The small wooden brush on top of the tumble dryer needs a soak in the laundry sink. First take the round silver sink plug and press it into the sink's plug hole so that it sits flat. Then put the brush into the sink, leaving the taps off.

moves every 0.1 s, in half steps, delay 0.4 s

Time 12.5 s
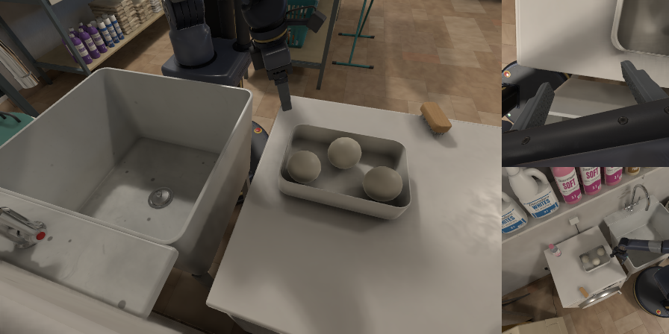C553 R522586368525597503511500401086e467493433

R614506495500508479506
R615510493501508482500
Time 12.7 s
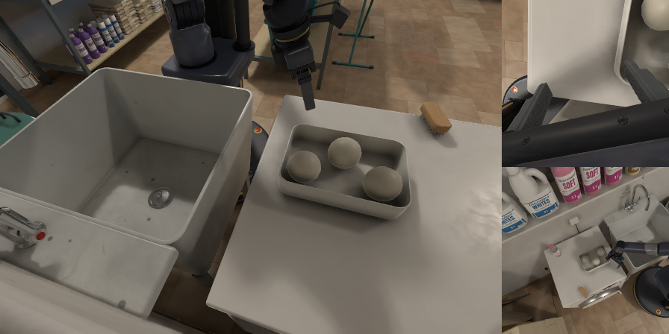C553 R534585368532595503509500400092e471495431

R615514493501506482505
R614518495499506481500
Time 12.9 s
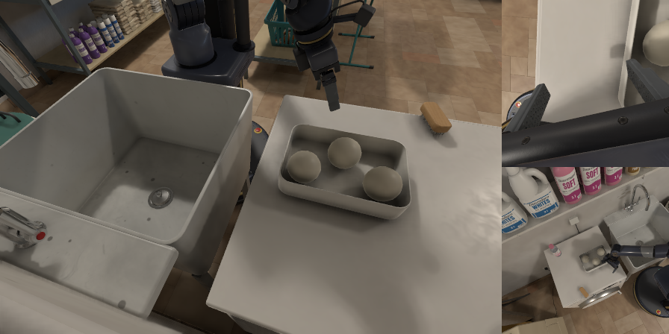C553 R547585367539592503507500400098e476498429

R610520494499506481500
R610522494498506483500
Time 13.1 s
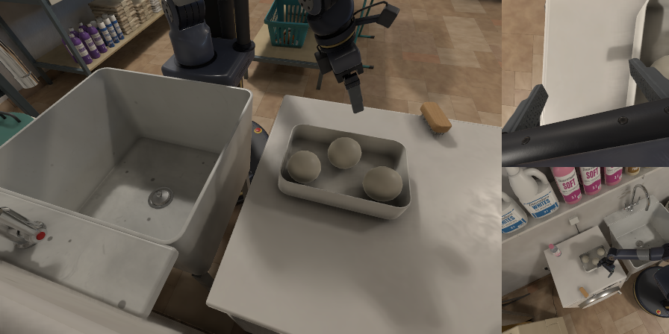C553 R559586367545589502504500400104e481502427

R602524495499506486500
R593524496499504486500
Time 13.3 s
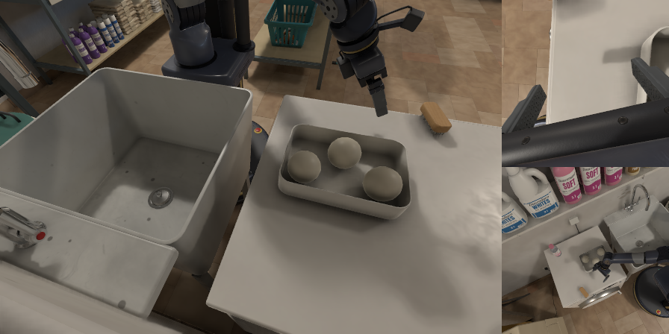C553 R572587366551586501502500400109e487507424

R575522497500504488500
R558518499500502493500
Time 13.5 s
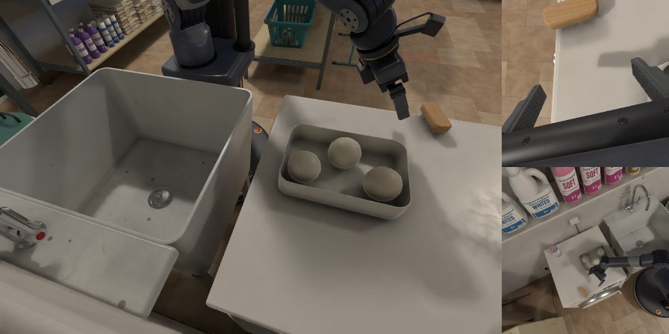C553 R584589365556583500500500400109e493513422

R540514498499502495500
R521508500
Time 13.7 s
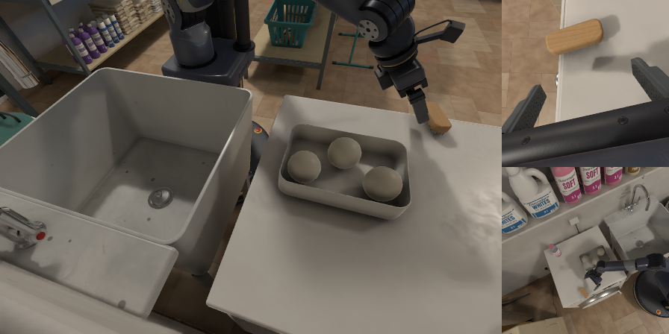C553 R595592365560580499498500400109e499519420

R506502501
hold
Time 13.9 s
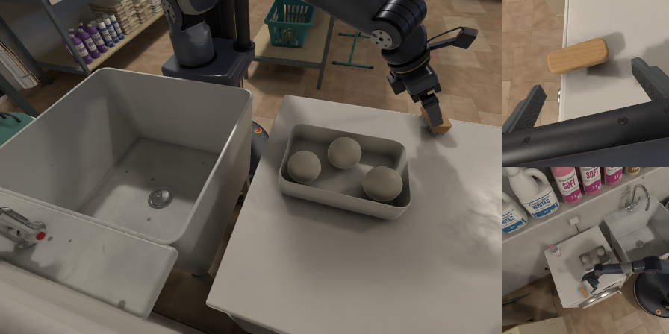C553 R603594364563578499497500400109e503525419

hold
hold
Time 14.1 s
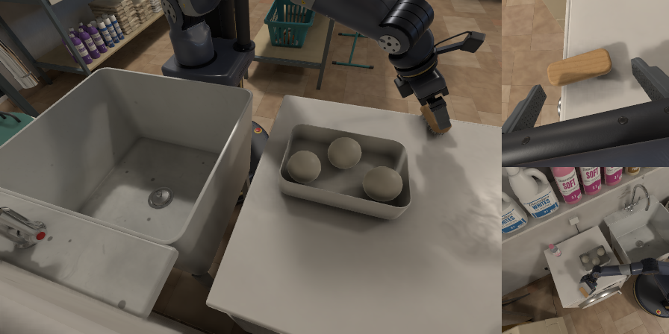C553 R606596364564577498497500400109e506530419

hold
R497498501
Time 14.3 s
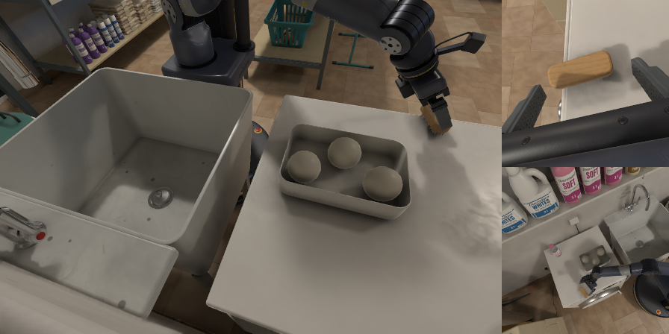C553 R607596364564577498497500400109e506530419

R496498500
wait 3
R511512509
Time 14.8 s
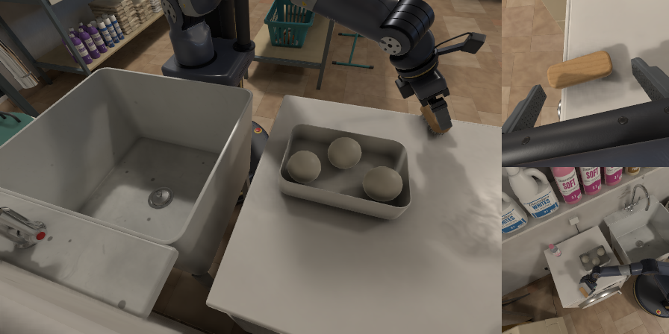C553 R607596364564577498496500400109e506530418

R523526516500498500500
R529534514
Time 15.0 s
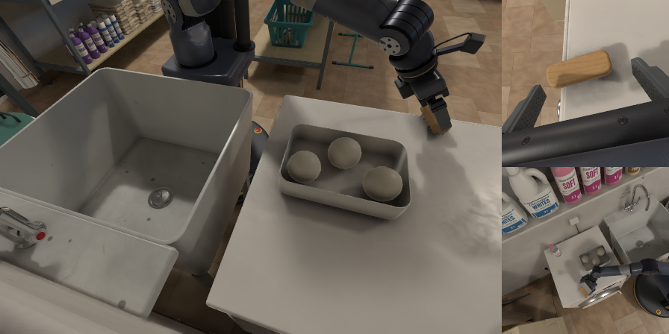C553 R606596364564577498496500400109e506530418

R527532506
R523528504
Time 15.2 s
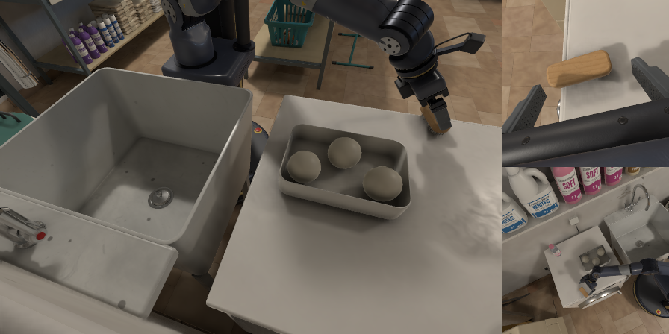C553 R607596364564577498496500400109e506530418

R517520503
R508510502
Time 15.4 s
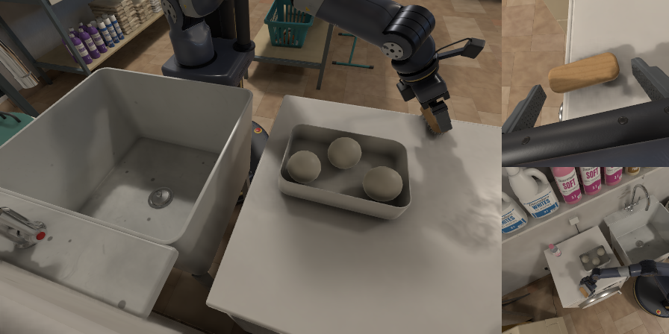C553 R610600366564577498497500400109e508533419

hold
hold
